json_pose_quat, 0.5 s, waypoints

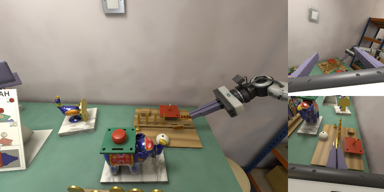R 485 -326 96, 24 78 -58, 96 -29 0, 3. L 379 143 380, 51 -86 -7, -78 -49 38, 128. Base. Camera 156 -22 463, 80 -21 -56, -25 -97 0
{"right": {"position": [0.485, -0.326, 0.096], "rotation": [0.273, -0.712, -0.531, -0.369], "gripper": 0.003}, "left": {"position": [0.379, 0.143, 0.380], "rotation": [0.445, 0.693, -0.234, 0.516], "gripper": 0.128}, "base": [0.000, 0.000, 0.000]}

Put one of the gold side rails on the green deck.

{"right": {"position": [0.443, -0.157, 0.182], "rotation": [0.280, -0.705, -0.541, -0.363], "gripper": 0.000}}
